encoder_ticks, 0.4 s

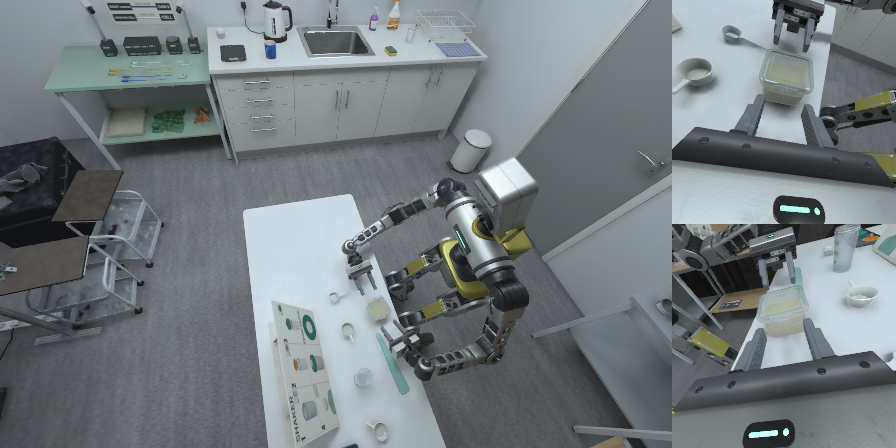R joints 26 16 -35 72 -77 78 -91, 402 17 56, -25 93 -26, 97 25 0, 52. L joints -10 24 9 106 -94 82 -76, 357 183 58, 23 -86 -45, -97 -26 0, 52. Torso joints 394. Base. Camera 736 392 1231, -19 -52 -83, -98 20 9
2344,2234,1650,2869,1170,2938,1018,52,1933,2318,2154,3257,982,2983,1178,52,394,0,0,2048

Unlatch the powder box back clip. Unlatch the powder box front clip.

2339,2199,1630,2840,1152,2910,1000,52,1944,2294,2113,3240,949,2954,1171,52,394,0,0,2048
